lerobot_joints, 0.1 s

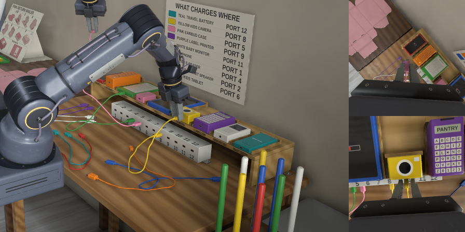R joints 6 52 24 79 -54 52 41, 614 -139 125, 25 0 -97, -1 -100 0, 20. L joints -10 26 -16 70 -29 67 46, 581 351 342, 27 26 -93, 70 -71 0, 13. Torso joints 539. Base. Camera -403 -1260 696, 62 70 -35, 76 -65 5
{"right_j1.pos": 5.6, "right_j2.pos": 51.6, "right_j3.pos": 24.0, "right_j4.pos": 79.2, "right_j5.pos": -54.3, "right_j6.pos": 52.3, "right_j7.pos": 40.9, "right_grip.pos": 19, "left_j1.pos": -10.5, "left_j2.pos": 26.3, "left_j3.pos": -15.8, "left_j4.pos": 69.7, "left_j5.pos": -28.9, "left_j6.pos": 67.5, "left_j7.pos": 46.1, "left_grip.pos": 11, "t1.pos": 539.3, "forward.pos": 0.0, "left.pos": 0.0, "turn_left.pos": 0.0}

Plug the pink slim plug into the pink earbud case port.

{"right_j1.pos": 5.5, "right_j2.pos": 51.6, "right_j3.pos": 24.0, "right_j4.pos": 79.4, "right_j5.pos": -54.4, "right_j6.pos": 52.2, "right_j7.pos": 41.1, "right_grip.pos": 23, "left_j1.pos": -10.5, "left_j2.pos": 26.3, "left_j3.pos": -15.8, "left_j4.pos": 69.7, "left_j5.pos": -28.9, "left_j6.pos": 67.5, "left_j7.pos": 46.1, "left_grip.pos": 0, "t1.pos": 539.3, "forward.pos": 0.2, "left.pos": 0.0, "turn_left.pos": 0.0}
